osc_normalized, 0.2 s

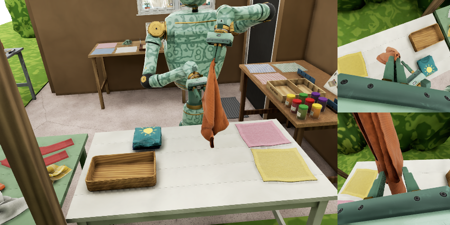R 500 -33 1161, 86 21 -47, 24 -97 0, 40. L 542 7 1369, 42 -28 -86, -57 -82 -1, 3. Base. Camera 1668 -267 1736, -88 4 -48, 7 100 -5

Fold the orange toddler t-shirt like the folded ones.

[0.041, 0.005, -0.026, 0.000, 0.000, 0.000, 0.28, 0.000, 0.000, 0.000, 0.000, 0.000, 0.000, 1.00, 0.000, 0.000, 0.000]
